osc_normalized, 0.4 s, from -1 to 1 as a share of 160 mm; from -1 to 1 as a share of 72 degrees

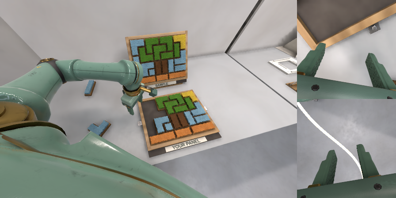R 247 -469 143, 1 0 -100, 96 -29 1, 36. L 358 199 62, 0 -1 -100, -100 3 0, 71. Base. Head 26 54. Camera 152 32 485, 52 25 -81, 43 -90 0

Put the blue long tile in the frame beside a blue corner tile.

[0.000, 0.000, 0.000, 0.000, 0.000, 0.000, 0.35, -0.013, 0.652, -0.003, 0.001, 0.001, 0.503, -0.29, 0.000, 0.000, 0.000, 0.000, 0.000]
